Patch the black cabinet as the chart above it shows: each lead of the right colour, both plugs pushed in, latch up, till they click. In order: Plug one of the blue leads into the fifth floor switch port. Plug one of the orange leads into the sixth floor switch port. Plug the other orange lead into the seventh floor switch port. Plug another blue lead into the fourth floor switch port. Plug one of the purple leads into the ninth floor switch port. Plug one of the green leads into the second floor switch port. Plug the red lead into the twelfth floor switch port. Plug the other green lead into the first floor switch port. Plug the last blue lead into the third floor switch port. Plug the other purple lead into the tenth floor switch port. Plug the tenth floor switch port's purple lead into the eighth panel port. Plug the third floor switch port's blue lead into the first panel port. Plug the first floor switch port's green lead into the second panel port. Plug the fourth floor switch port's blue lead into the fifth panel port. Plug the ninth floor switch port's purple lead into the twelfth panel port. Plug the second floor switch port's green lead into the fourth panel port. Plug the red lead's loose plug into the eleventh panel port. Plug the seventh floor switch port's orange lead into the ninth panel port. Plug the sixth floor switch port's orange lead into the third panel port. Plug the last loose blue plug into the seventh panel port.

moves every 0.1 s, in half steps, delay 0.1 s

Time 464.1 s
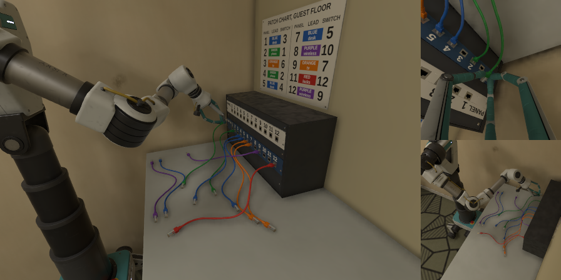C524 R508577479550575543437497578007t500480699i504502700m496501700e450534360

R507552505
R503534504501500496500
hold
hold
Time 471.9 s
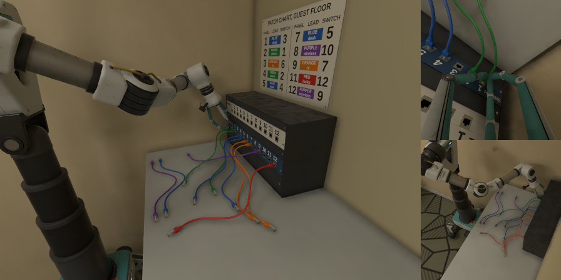C524 R513586481537591518458500591002t500485697i503498699m497499699e448521385

hold
R518494502
R512496502
R506496499
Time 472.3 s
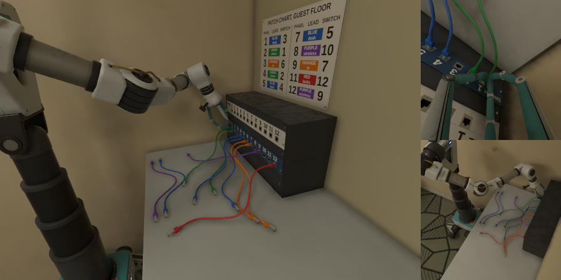C524 R513586481537591517458499591002t500485697i503498699m497499699e447521386

R500496498
R496498497
R496498497
R494498497
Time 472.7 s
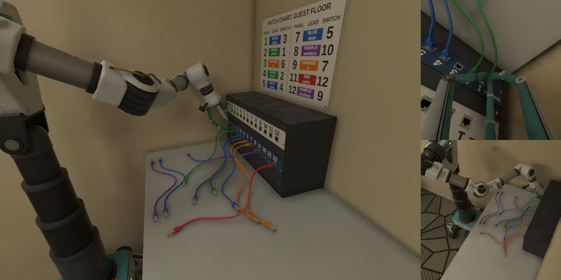C524 R513586481538591518458500591002t500485697i503498699m497499699e448522384

hold
hold
hold
hold
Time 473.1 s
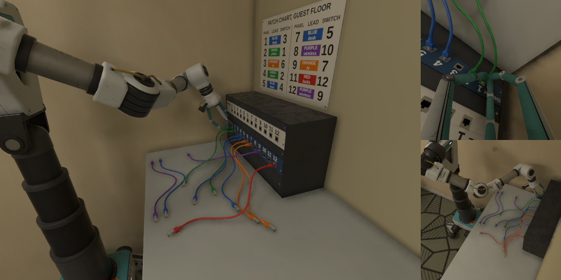C524 R513586480538591518458500591002t500485697i503498699m497499699e448523383

Rt500504497i478491489m521490488
Rt500486500i502505501m497504500
hold
Rt500484500
Rt500496501i501502500
Rt500501502
